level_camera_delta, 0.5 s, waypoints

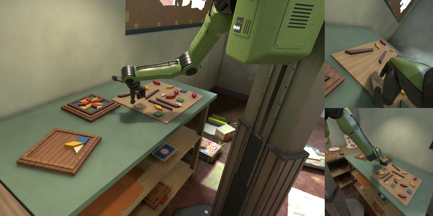R -97 523 1038, 1 100 4, 39 -4 92, 19, tips 17 23 106, 17 70 107, 6 43 74, -10 40 66. Base. Camera 572, 4 47 88, 100 -9 0

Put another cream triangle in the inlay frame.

R506522506500503501503t500498500i500502500m500500500r500500499 B500500500
